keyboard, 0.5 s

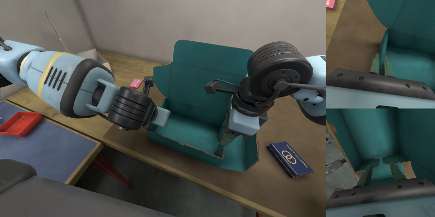R 185 313 180, 1 100 1, 41 -1 91, 49. L -15 347 276, 24 80 55, 92 0 -40, 8. Base. Head 13 48. Camera 394, 0 75 67, 100 0 0

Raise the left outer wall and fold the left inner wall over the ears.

L> x3
